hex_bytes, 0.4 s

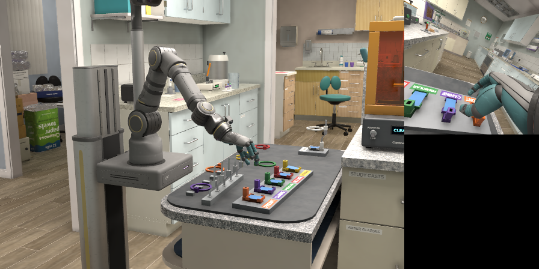R 151 356 1357, 41 91 8, 60 -21 -77, 14, tips 13 20 105, 13 58 105, 5 37 62. Base. Camera 481, 0 19 98, 100 1 0

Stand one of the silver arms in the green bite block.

8FB73E77091F87A46CCF0800800800800800800800800800800800800
